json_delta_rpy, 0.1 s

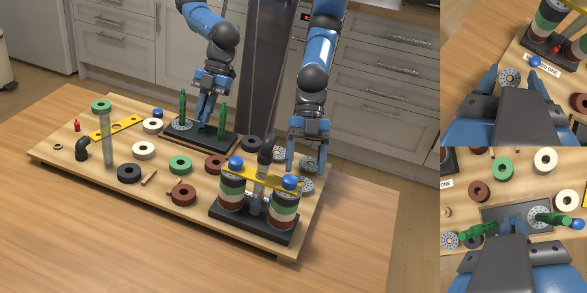R 421 -1 107, 50 -1 -87, -1 -100 0, 12. L 484 304 98, 66 23 -72, 34 -94 0, 67. Base. Camera 1306 383 741, -75 -27 -60, -40 91 8

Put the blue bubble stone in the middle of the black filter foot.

{"right": {"grip": 0.10}}
